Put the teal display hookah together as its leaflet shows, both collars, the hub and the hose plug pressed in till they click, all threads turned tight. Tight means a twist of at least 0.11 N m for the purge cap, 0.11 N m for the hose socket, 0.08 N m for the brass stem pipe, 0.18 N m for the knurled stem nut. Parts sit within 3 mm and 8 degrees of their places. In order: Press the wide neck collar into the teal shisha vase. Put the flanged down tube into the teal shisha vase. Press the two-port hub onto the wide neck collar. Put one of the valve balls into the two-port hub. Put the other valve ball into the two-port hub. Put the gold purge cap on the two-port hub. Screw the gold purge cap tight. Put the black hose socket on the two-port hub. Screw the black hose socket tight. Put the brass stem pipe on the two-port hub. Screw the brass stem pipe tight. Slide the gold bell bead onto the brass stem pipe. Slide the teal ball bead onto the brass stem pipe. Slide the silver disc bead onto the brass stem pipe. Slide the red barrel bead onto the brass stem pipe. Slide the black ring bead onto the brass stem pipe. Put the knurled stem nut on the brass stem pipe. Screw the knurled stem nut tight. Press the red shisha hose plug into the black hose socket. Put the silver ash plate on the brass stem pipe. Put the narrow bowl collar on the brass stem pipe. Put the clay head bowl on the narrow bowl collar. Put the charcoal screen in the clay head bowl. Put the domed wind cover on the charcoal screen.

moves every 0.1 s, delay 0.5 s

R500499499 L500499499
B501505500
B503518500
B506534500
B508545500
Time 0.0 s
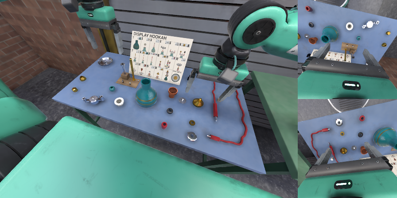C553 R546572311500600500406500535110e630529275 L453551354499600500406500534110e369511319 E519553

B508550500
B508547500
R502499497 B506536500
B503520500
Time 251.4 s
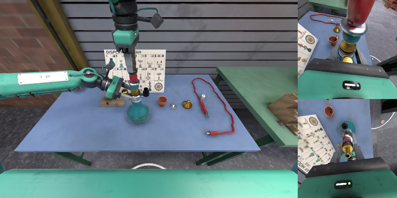C548 R480551341500600500485500401041e551470287 L479590340590544493493500400053e352545299 E500548

R539524489501499506500
R542532488501499507500
R541533488501498507500e554512504
R541533489500498506500e555517506
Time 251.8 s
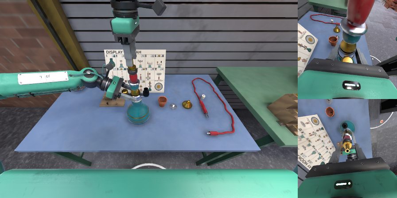C548 R482543340498600501486500401047e557468283 L479590340590544493493500400053e352545299 E500548

R541534489500499507500e551517501
R541533488501499507500e553522500 L500508500
R541533487501498506500e557528501
R542533488500498506500e559536501
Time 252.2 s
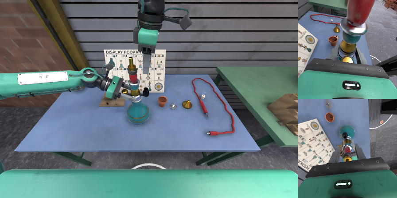C548 R498553335489599502488500401047e577469282 L479590340590544493493500400053e352545299 E500548

R541533488500499506500e563547500 L500507500
R541533488500499507500e564554496
R540532488500498507500e562561491
R540533488500498506500e561571486
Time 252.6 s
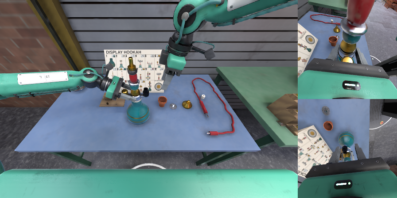C548 R515568330478598503490500400047e601479281 L479590340590544493493500400053e352545299 E500548

R541533488500499506500e557579477
R541533488501499506500e550580466
R541533487501499506500e539577458
R540533488500498506500e530569452
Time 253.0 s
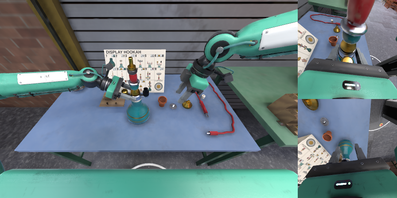C548 R532582324468595502492500400047e628501279 L479590340590544493493500400053e351545299 E500548

R540533488500498506500e521561449
R540532488500499506500
R541533488500499506500
R540532489500499507500 L500508500
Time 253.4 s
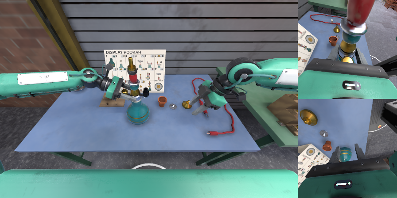C548 R549597319459591502495500400047e649535264 L479590340590544493493500400053e351545299 E500548

R537531489500499506500
R529524491500499504500
R520516494500499503500
R511508497
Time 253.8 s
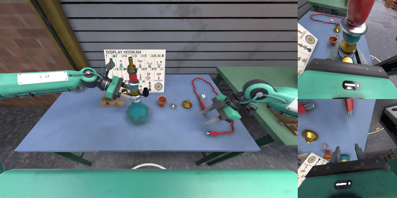C548 R566611313450587502497500400047e655556241 L479590340590544493493500400053e351545299 E500548

R503503498
hold
hold
hold
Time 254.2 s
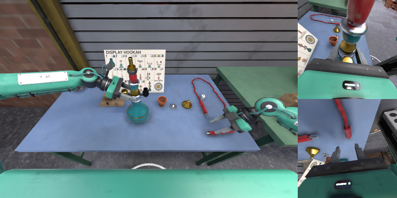C548 R580622309443582501499500400047e655562227 L479590341590544493493500400053e351545299 E500548

hold
R499499501
R498499501
hold
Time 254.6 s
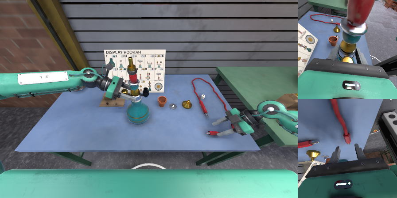C548 R582624308442582501499500400047e655562227 L479590341590544493493500400053e351545299 E500548

hold
hold
R500509497
R500519495
R499522496e501494505
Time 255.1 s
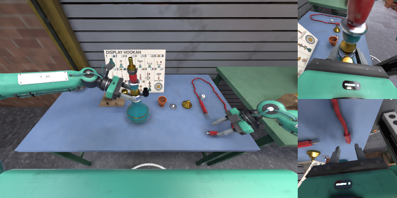C548 R582624308442582501499500400047e655562227 L479590341590544493493500400053e351545299 E500548

R499518499500500500460
R500511500500500500460
R500504500500500499460
R499499500500500499477
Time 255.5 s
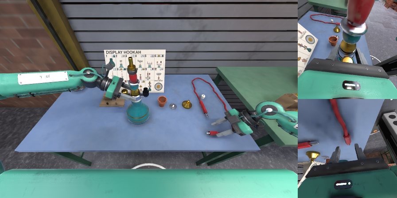C548 R582628307442582501499500400047e655562227 L479590341590544493493500400053e351545299 E500548

R499497500
R498487500500499500500
R496476500500497499500
R488471502501487493500
